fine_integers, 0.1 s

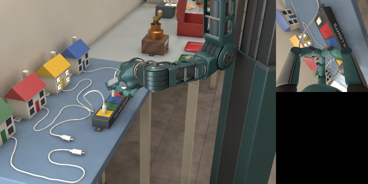R 349 -117 79, 44 -60 -67, 31 80 -51, 0, tips 0 -9 137, 6 3 135, -8 5 137. Base. Camera 544 856 606, -24 -84 -48, -96 28 0
34882,-11718,7939,2199,24492,-8208,28,0,-924,13725,589,340,13490,-803,463,13685,0,0,0

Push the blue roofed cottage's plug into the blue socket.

34906,-11744,7390,2395,24291,-8267,0,0,-128,13178,-112,-60,12942,188,-131,12934,0,0,1
